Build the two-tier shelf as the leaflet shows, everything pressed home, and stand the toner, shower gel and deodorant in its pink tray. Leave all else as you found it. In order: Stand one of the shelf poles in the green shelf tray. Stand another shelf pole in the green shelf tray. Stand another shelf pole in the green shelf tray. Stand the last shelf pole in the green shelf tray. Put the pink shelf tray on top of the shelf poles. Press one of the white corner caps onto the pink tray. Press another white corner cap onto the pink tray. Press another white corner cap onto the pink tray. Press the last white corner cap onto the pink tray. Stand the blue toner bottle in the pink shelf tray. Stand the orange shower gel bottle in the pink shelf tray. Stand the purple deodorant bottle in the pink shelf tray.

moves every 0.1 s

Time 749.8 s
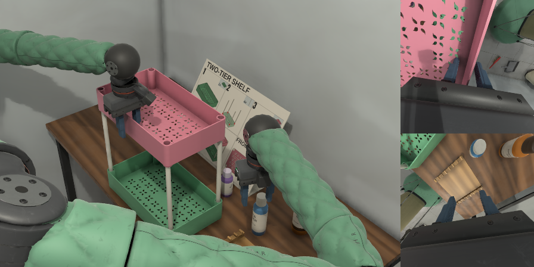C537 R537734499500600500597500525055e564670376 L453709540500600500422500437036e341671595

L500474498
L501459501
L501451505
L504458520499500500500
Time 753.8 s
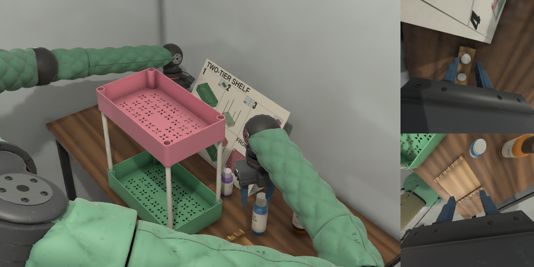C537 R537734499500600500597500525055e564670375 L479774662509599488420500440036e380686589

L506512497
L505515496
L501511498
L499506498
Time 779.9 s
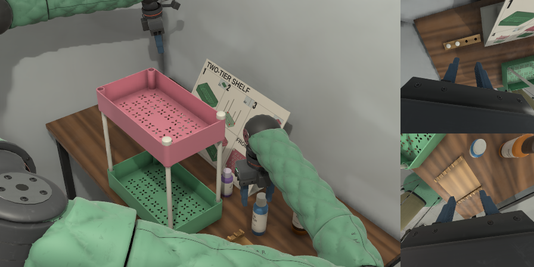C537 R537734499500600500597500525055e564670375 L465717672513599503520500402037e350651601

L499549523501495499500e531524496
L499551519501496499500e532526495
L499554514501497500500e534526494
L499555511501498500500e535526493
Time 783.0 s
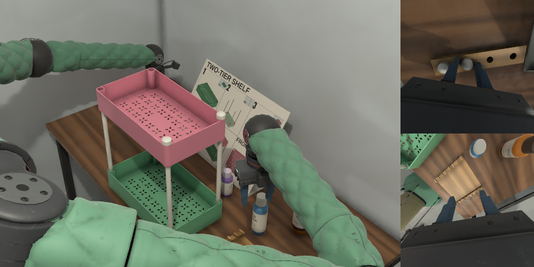C537 R537734499500600500597500525055e564670375 L465781683515599504528500404026e377680592

L500497498500500500500
hold
hold
hold
L499484498
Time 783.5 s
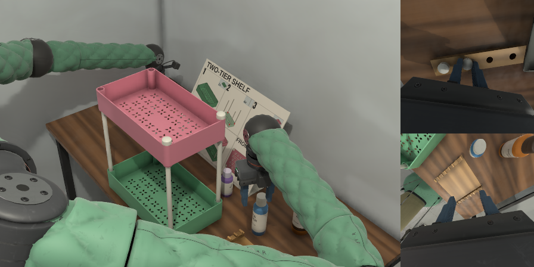C537 R537734499500600500597500525055e564670375 L465781683515599504527500404022e377680592

L499469498
L500453499e497481508
L500444499e497477510
L500439499e496476509
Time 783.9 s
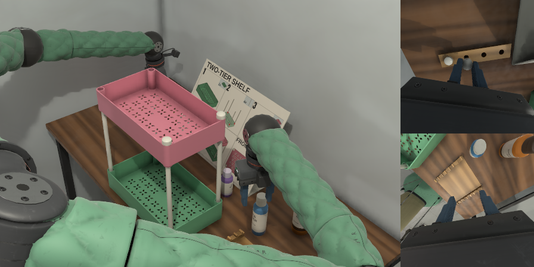C537 R537734499500600500597500525055e564670375 L465765683515599504527500404022e368672596

L500440498
L500442498
L500440499
L500440499
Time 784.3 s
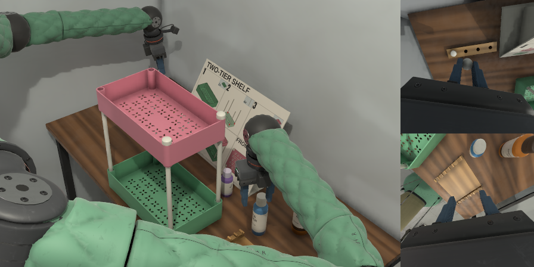C537 R537734499500600500597500525055e564670375 L465741683515599504527500404022e361662599

L499441498e504480505
L499441496e504478505
L498442493e502480504
L497443488e500482504
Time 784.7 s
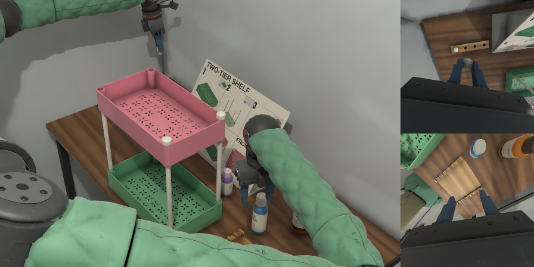C537 R537734499500600500597500525055e564670375 L465718682515599504527500404022e355652601

L495443483
L493446477
L490452470
L489457463
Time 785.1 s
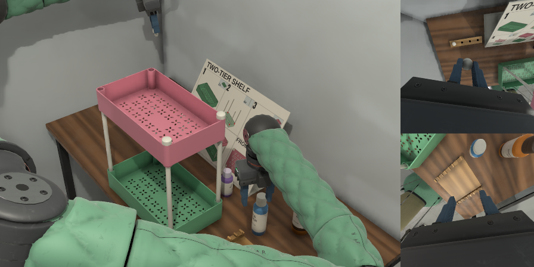C537 R537734499500600500597500525055e564670375 L462696673515599505527500404022e346645602

L487463457
L485471453e478491498
L484475449e476491497
L484481447
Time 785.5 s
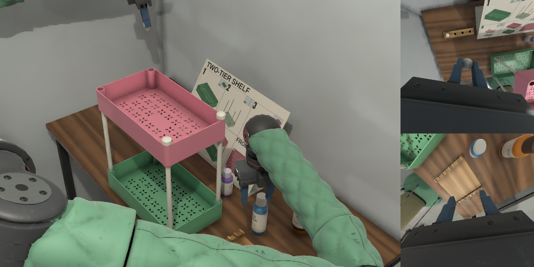C537 R537734499500600500597500525055e564670375 L456684655515599505527501404022e332640600

L483486445
L483491444
L483494445
L483497444
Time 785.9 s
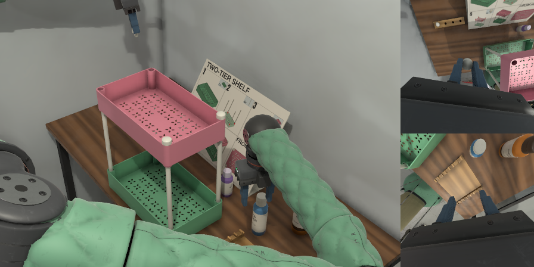C537 R537734499500600500597500525055e564670375 L449679633515599505527501404022e319638597

L482499444
L482499442e483496494
L482499443e484496494
L483499444e488495495
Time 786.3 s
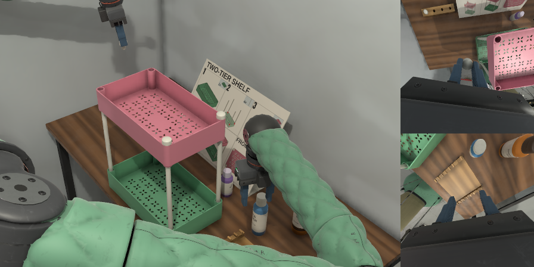C537 R537734499500600500597500525055e564670375 L442679610515599505527501404022e308635594

L483499444
L483499444
L482500443
L483502445
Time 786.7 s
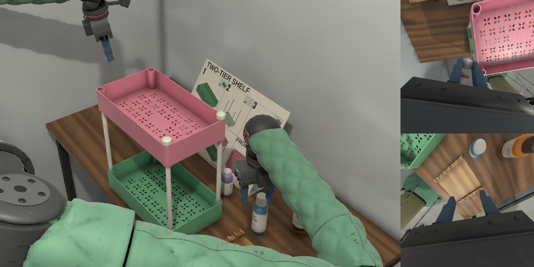C537 R537734499500600500597500525055e564670375 L435679588515599505527501404022e301633590

L484504448
L489512464
L494519479
L498515492
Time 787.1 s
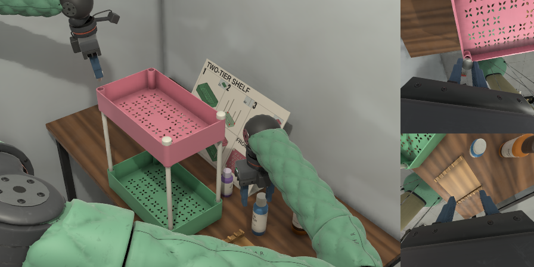C537 R537734499500600500597500525055e564670376 L430684573515599504527500404022e297634589

L500505497
hold
hold
hold
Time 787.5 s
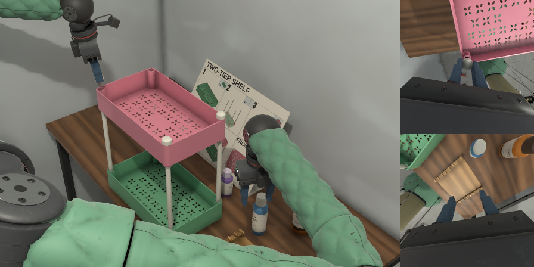C537 R537734499500600500597500525055e564670376 L430686573515599504527500404022e297634589

hold
hold
L499499499
hold
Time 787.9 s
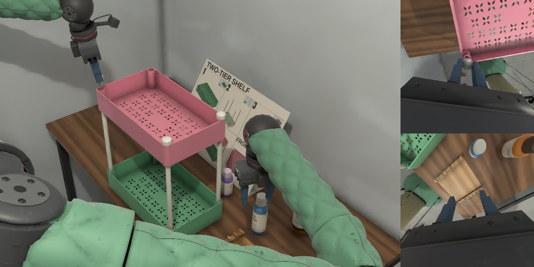C537 R537734499500600500597500525055e564670376 L430686573515599504527500404022e297634589

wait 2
L500499498
L500501498
L500502498
L501503498
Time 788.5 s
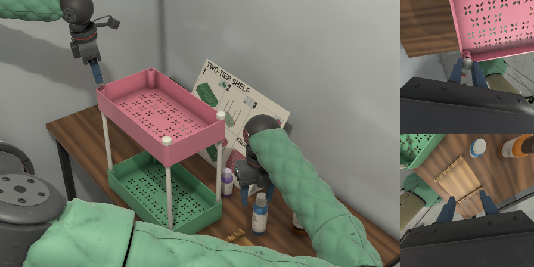C537 R537734499500600500597500525055e564670376 L430687572515599504527500404022e297634588

L501503499
L500502499
L500502499
L500503498
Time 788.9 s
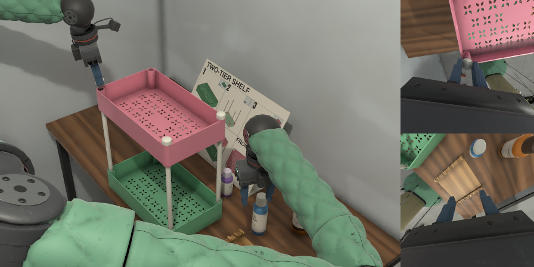C537 R537734499500600500597500525055e564670376 L430689573515599504527500404022e297634589

L500504498
L500505498
L500505498
L500505498
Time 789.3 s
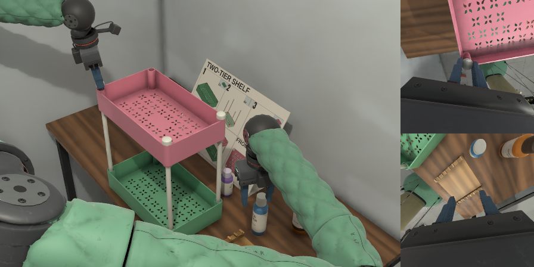C537 R537734499500600500597500525055e564670376 L430691572515599504527500404022e297635589

L499504499
L499504499
L500504499
L500504498
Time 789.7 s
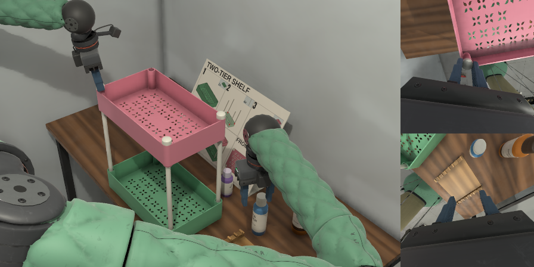C537 R537734499500600500597500525055e564670376 L430693573515599504527500404022e297635589

L500506498
L499508499
L500499499
hold
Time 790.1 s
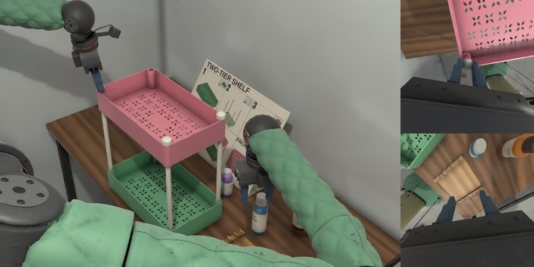C537 R537734499500600500597500525055e564670376 L430693572515599504527500404022e297635588

hold
hold
hold
hold
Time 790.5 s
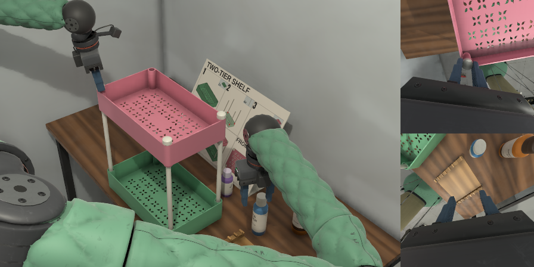C537 R537734499500600500597500525055e564670376 L430693573515599504527500404022e297636589

hold
hold
L500499499500500500518
hold
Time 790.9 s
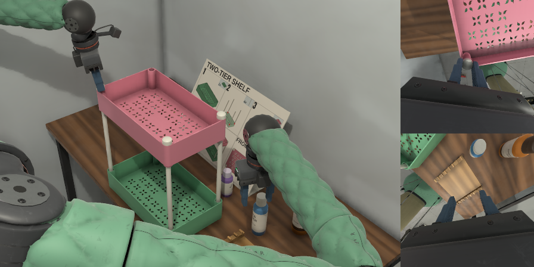C537 R537734499500600500597500525055e564670376 L430693573515599504527500404032e297636589

hold
hold
L499495499500500501496
L500484503
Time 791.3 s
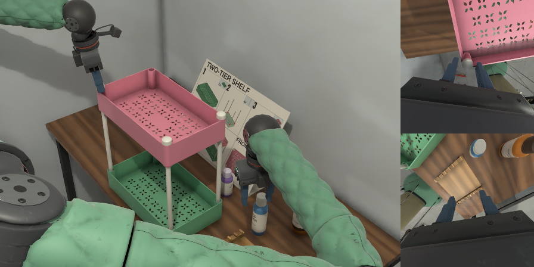C537 R537734499500600500597500525055e564670376 L430693573514599504527500404039e297636589

L503475511500499500500
L507478528500497499500
L511487545501496499500
L512494553501495499500
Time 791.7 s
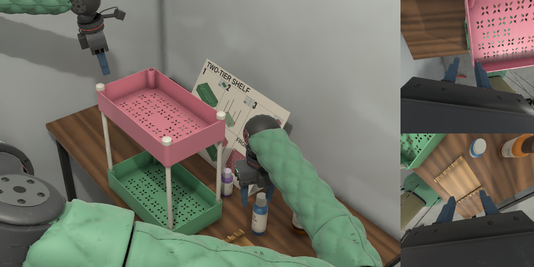C537 R537734499500600500597500525055e564670376 L434686587515599505531500405036e299635589

L513496556501495499500
L513496556501495499500
L512496554501496499500
L512496554501496499500e524503510
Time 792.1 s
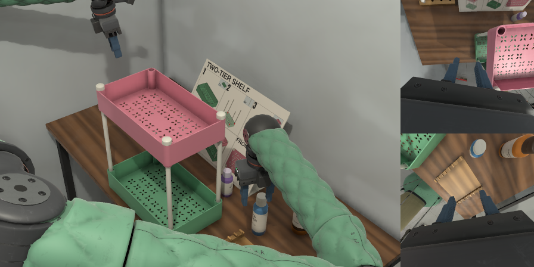C537 R537734499500600500597500525055e564670376 L439685610516599506537499407036e304637592

L512496556501495499500e525505510
L513495556502495499500e529506511
L513497554502495499500
L513498555502495499500
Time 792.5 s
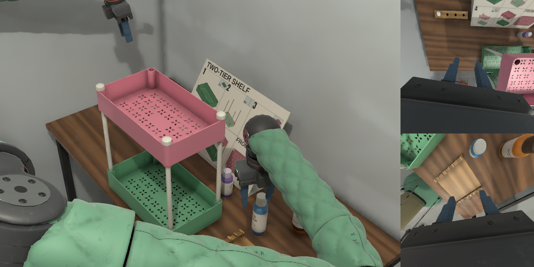C537 R537734499500600500597500525055e564670375 L444684634516598508544500410036e312638595

L513501556501495499500
L513505554501495499500
L512510553502495499500
L511517551502495499500
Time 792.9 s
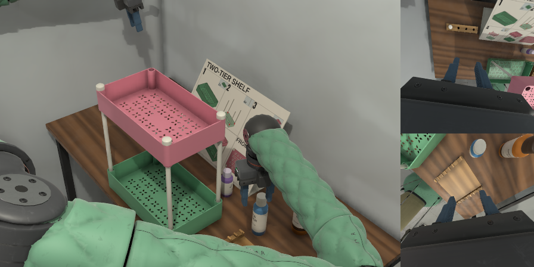C537 R537734499500600500597500525055e564670375 L449688657517598509550500413036e323641598

L511523549501496499500
L511530545501496499500e541514507
L510535542502496499500e539515505
L508540536502497500500e539515504
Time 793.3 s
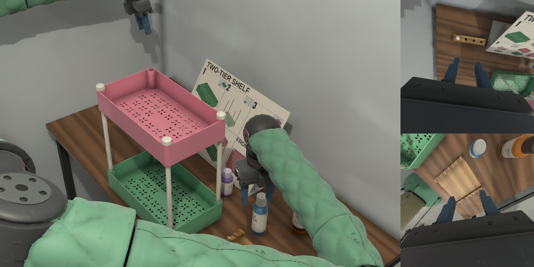C537 R537734499500600500597500525055e564670375 L453701676517598510554499416036e335645601

L507544531502497500500
L506549527
L504551522501498499500
L504553517501498499500
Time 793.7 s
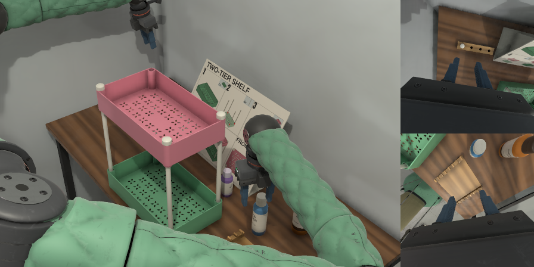C537 R537734499500600500597500525055e564670375 L456722688517598511557499418036e346653601

L503554513
L503556510501499500500e538527495
L502557508501499500500e539526494
L501556504e538527493
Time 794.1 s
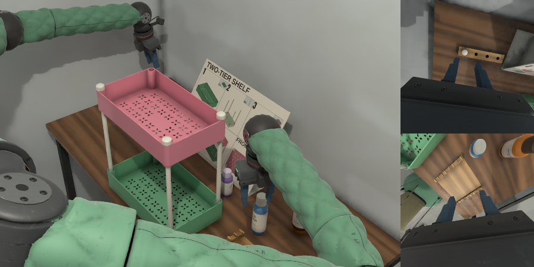C537 R537734499500600500597500525055e564670375 L457746693517598512558499419036e356662599

L501557502e539530490
L500555500e540531489
L500553499e543530487
L499543498
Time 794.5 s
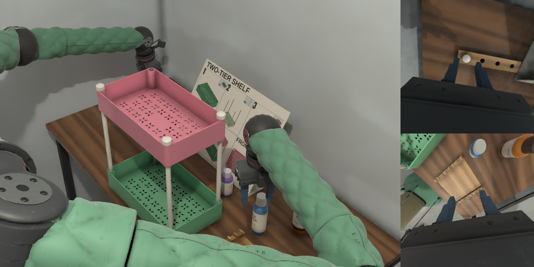C537 R537734499500600500597500525055e564670375 L457769694517598512558500419036e366673596

L500531498
L499515498
hold
hold
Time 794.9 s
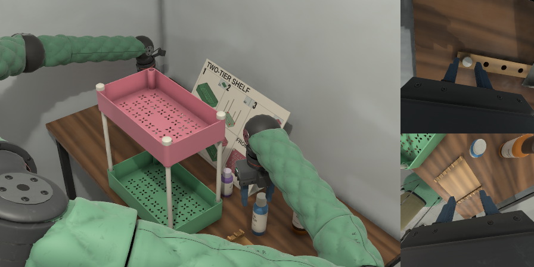C537 R537734499500600500597500525055e564670375 L457775694517598512558500419036e371677594

L500497497
L500499498
L500505498
L501510498
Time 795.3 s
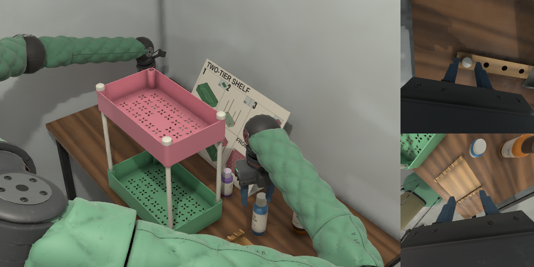C537 R537734499500600500597500525055e564670375 L457777694517598512558500419036e372678594

L501511497
L499509497
hold
L499499498
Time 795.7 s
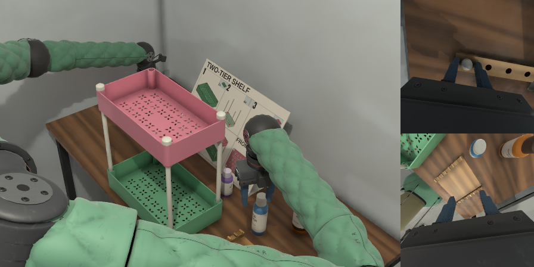C537 R537734499500600500597500525055e564670375 L457781693517598512558500419036e375680592

hold
L500497498501499500464
hold
L500497497500500500500
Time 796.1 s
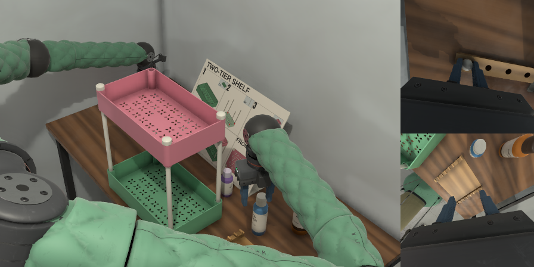C537 R537734499500600500597500525055e564670375 L457781694517598513559500419023e375680592

hold
hold
L499497498
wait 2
L499495498
L500483498
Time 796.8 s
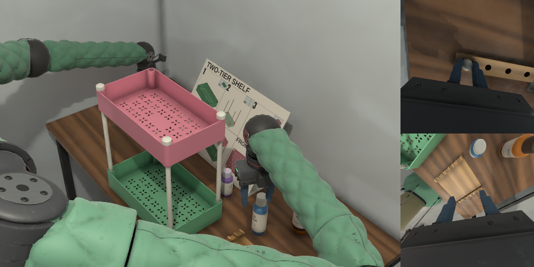C537 R537734499500600500597500525055e564670375 L457781693517598512559500419023e375680592

L500468498
L499453499e494481508
L498444498
L499439499
